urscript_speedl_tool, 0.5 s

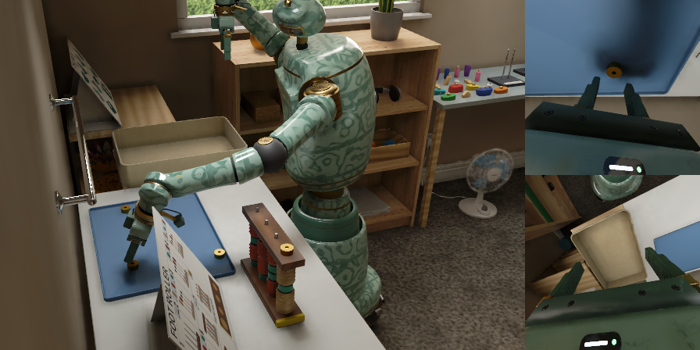R -119 522 1848, -1 100 0, 16 0 -99, 110. L -337 878 1209, -40 92 1, -4 0 -100, 44. Base. Camera 933, 0 47 88, 100 -1 0

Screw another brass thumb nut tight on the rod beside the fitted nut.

speedl(in_tool([0.000, 0.000, 0.000, 0.00, 0.00, 0.00]), a=5) # right
rq_move(0) # right
speedl(in_tool([0.021, 0.001, 0.044, 0.00, 0.00, 0.00]), a=5) # left
rq_move(153) # left
set_base([0.000, 0.000, 0.000])
